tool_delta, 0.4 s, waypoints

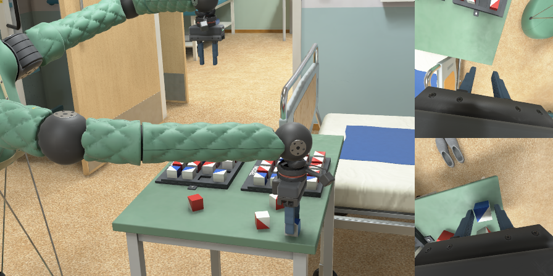R 167 668 1189, 0 100 0, -34 0 -94, 46. L -19 423 1892, 0 100 0, -95 0 31, 36. Camera 695, -2 35 94, 100 5 0

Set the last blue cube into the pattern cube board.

R500500500500500499479 L500500500500500500500
